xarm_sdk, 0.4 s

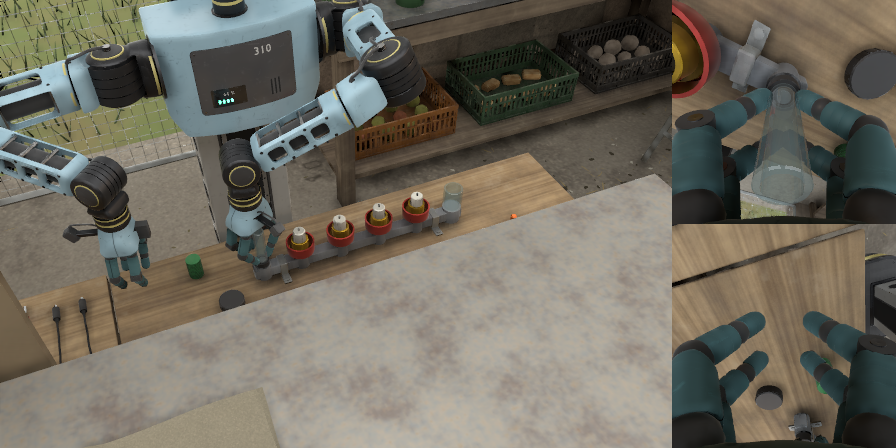R 319 -308 890, 0 0 -100, -97 26 0, 28, tips 19 -22 131, 19 22 131, -19 22 131, -19 -22 131. L 332 -80 864, 0 0 -100, 43 -90 0, 14, tips 18 15 129, 19 -16 130, -19 -5 127, -19 4 126. Base. Camera 1196 -219 1783, -67 24 -70, 37 93 -3
right.set_servo_cartesian([319.2, -307.8, 890.3, -179.9, 0.1, -105.0])
right.set_gripper_position(212)
right.move_thumb(18.8, -21.7, 131.2)
right.move_index(18.6, 22.3, 131.4)
right.move_middle(-18.6, 21.9, 131.0)
right.move_ring(-18.6, -21.6, 131.4)
left.set_servo_cartesian([332.5, -79.5, 863.7, -179.9, -0.2, 25.5])
left.set_gripper_position(110)
left.move_thumb(17.9, 14.8, 129.4)
left.move_index(18.6, -15.8, 129.7)
left.move_middle(-18.6, -5.4, 126.8)
left.move_ring(-18.6, 4.2, 126.3)
base.move(0.0, 0.0, 0.0)

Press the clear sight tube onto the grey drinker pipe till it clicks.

right.set_servo_cartesian([318.9, -307.7, 890.4, -179.9, 0.0, -105.0])
right.set_gripper_position(214)
right.move_thumb(18.8, -21.3, 130.5)
right.move_index(18.6, 22.2, 131.4)
right.move_middle(-18.6, 22.4, 130.6)
right.move_ring(-18.6, -21.5, 131.5)
left.set_servo_cartesian([331.7, -79.4, 847.5, -180.0, -0.2, 25.5])
left.set_gripper_position(0)
left.move_thumb(18.4, -11.9, 114.7)
left.move_index(18.6, 23.7, 103.2)
left.move_middle(-18.6, 23.1, 105.3)
left.move_ring(-18.6, -23.2, 105.3)
